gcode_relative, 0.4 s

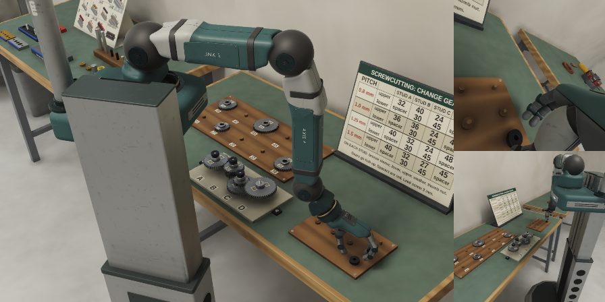R 85 -488 41, 0 -2 -100, 2 -100 2, 40, tips 15 19 124, 23 75 125, 6 75 125. Base. Camera -1077 -696 1173, 75 35 -56, 36 -93 -9

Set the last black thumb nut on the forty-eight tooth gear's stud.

G91 G1 X-1.0 Y0.6 Z-13.1 A0.0 B0.0 C0.0 S40.0
